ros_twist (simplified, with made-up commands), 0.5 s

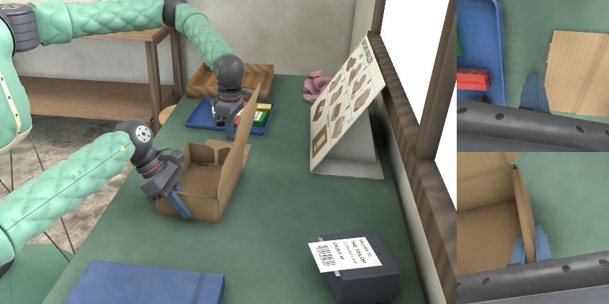R 753 -125 22, 56 -1 -83, -1 -100 0, 9. L 752 268 16, -1 0 -100, -14 -99 0, 0. Base. Camera 1055 -877 650, -22 83 -51, 97 25 -1

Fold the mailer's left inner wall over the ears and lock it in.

right_twist: {linear: {x: -0.001, y: -0.001, z: 0.001}, angular: {x: 0.00, y: 0.00, z: 0.00}}
right_gripper: {position: 0.007}
left_twist: {linear: {x: -0.001, y: -0.004, z: -0.015}, angular: {x: 0.00, y: 0.00, z: 0.02}}
left_gripper: {position: 0.000}
cmd_vel: {linear: {x: 0.000, y: 0.000}, angular: {z: 0.000}}
